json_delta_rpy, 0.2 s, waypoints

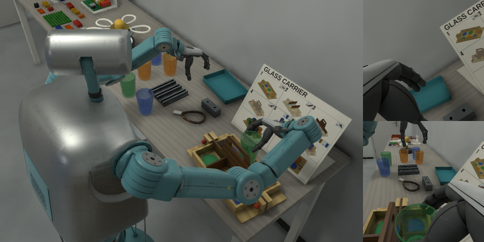R 548 -202 165, -52 32 -79, 54 84 -1, 70, tips 15 3 125, 21 88 126, 4 88 125. L 595 160 230, 14 -21 -97, -99 -2 -14, 79, tips 15 0 124, 21 -93 126, 4 -93 126. Base. Camera -177 -717 1086, 44 56 -70, 79 -61 1

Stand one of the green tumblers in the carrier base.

{"right": {"position": {"x": -3.1, "y": 2.4, "z": -7.1}, "rotation": {"roll": -0.3, "pitch": -0.4, "yaw": 0.0}, "grip": 0.57, "thumb": {"thumb_x": 1.1, "thumb_y": 15.1, "thumb_z": 0.0}, "index": {"index_x": -0.3, "index_y": -10.3, "index_z": 0.0}, "middle": {"middle_x": 0.2, "middle_y": -5.1, "middle_z": -0.2}}, "left": {"position": {"x": -0.2, "y": 0.1, "z": 0.0}, "thumb": {"thumb_x": 0.1, "thumb_y": 0.3, "thumb_z": -0.4}, "index": {"index_x": 0.0, "index_y": 0.0, "index_z": -0.4}, "middle": {"middle_x": 0.2, "middle_y": 0.5, "middle_z": 0.0}}, "base": {"forward": 0.0, "left": 0.1, "turn_left": 0.0}}
